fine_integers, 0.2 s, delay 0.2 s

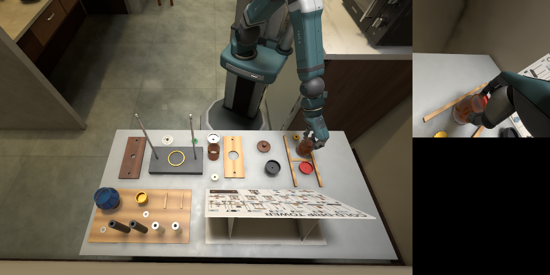R 383 451 84, 0 0 -100, 60 80 0, 23, tips 15 20 124, 16 72 125, 6 44 68. Base. Camera 953 295 787, -46 -27 -85, -50 87 -1
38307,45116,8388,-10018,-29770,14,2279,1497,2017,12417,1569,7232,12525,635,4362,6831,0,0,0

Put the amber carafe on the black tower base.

38282,45033,10823,-10031,-29775,23,775,1699,3891,12020,1759,5453,12121,636,4364,6442,0,0,0
